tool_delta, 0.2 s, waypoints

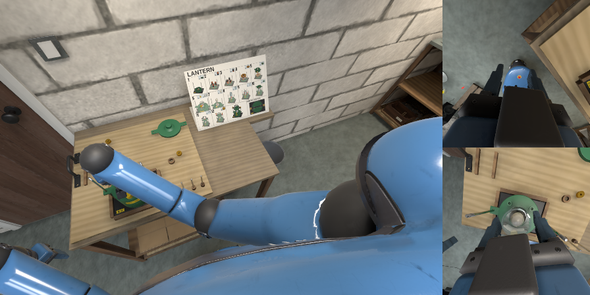R -357 614 303, -26 93 27, 72 0 69, 70. L -538 733 38, -8 100 3, 52 1 85, 54. Base. Camera 815, 0 83 56, 100 0 0

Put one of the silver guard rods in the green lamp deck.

R508500480 L500500500 B500500500
